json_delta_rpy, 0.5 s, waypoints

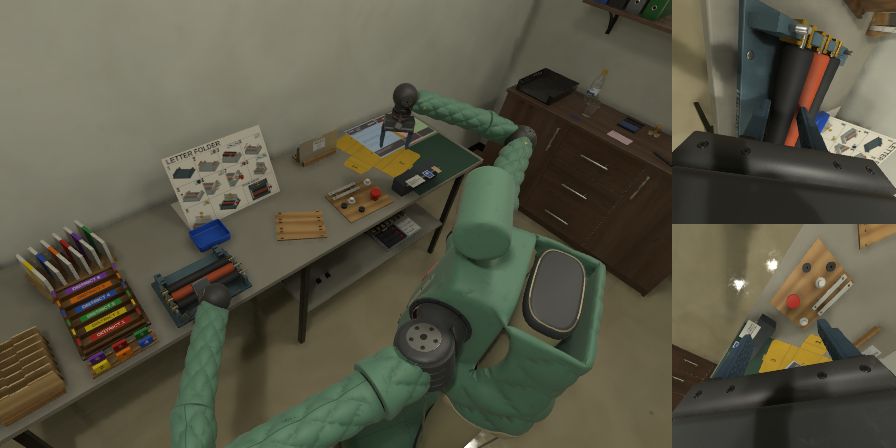R 499 -551 1122, 0 0 -100, 87 49 0, 89. L 787 262 867, 64 -24 -73, 69 -25 68, 38. Base. Camera 108 756 2052, 29 -63 -72, -86 -50 9

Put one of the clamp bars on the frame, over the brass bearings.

{"right": {"position": {"x": 50.1, "y": -4.7, "z": -63.8}, "rotation": {"roll": 0.0, "pitch": -0.3, "yaw": -21.5}, "grip": 0.19}, "left": {"position": {"x": -34.4, "y": 20.0, "z": 74.5}, "rotation": {"roll": 1.2, "pitch": 1.3, "yaw": -0.7}}}
